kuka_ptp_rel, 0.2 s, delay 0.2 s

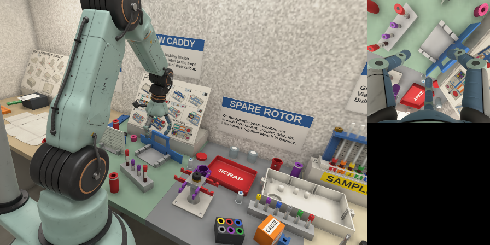R joints -7 17 113 7 46 3, 431 80 1028, -1 10 -99, 100 -1 -1, 83, tips 0 -50 146, 43 25 147, -43 25 146. Torso joints 311. Base. Camera -235 -369 1474, 81 38 -44, 46 -89 8

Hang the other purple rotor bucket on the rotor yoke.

PTP_REL {A1 -4.64, A2 1.63, A3 -2.80, A4 -2.27, A5 1.08, A6 14.10}
GRIP(83.6)
